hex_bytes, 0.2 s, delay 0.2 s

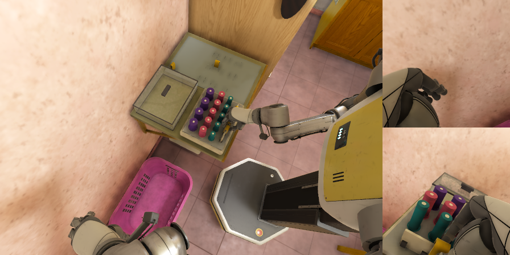R 190 857 347, -23 97 -7, -87 -17 46, 5, tips 16 35 134, 17 63 135, 7 48 68, -11 46 60. L -179 570 -40, 0 100 0, 94 0 -35, 104, tips 9 10 133, 25 -112 135, 6 -113 135, -11 -113 131. Base. Camera 950, 3 93 37, 100 -3 0

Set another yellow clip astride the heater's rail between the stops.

8027F9809800800800FFF7E77828267E78778288008008008008127FB800800800800800800000800800800800800800800800800800800800800800800
